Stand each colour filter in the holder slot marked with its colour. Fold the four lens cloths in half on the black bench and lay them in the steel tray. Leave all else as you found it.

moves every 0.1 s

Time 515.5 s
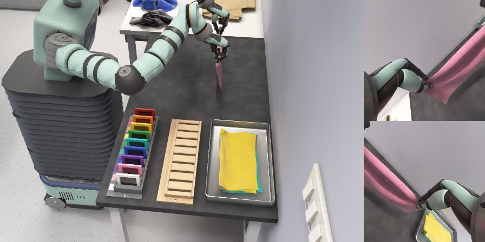C544 R533694523505600499600495492000t512533606i515545606m506538553e460676471 L537694572505600499400505508000t513469605i515457605m506463553e482667641

B505446500
B506441500
B506437500
B506434500
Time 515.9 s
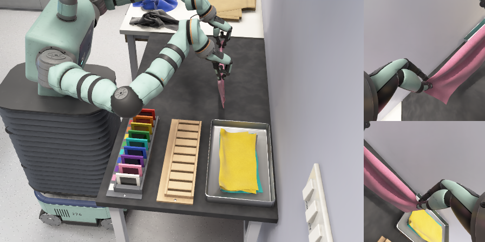C544 R533694497505600499600495492000t512533606i515545606m506538553e461676445 L537694546505600499400505508000t513469605i515457605m506463553e483667616

B506433500
B506433500
B506433500
L499498501 B506436500
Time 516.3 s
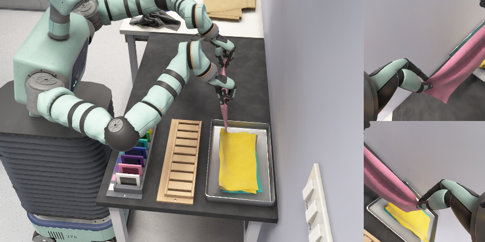C544 R533694467505600499600495492000t512533606i515545606m506538553e461676415 L537694515505600500400505508000t513469605i515457605m506463553e483667586

B505440500
B505444500
B505450500
R499498503 B504457500
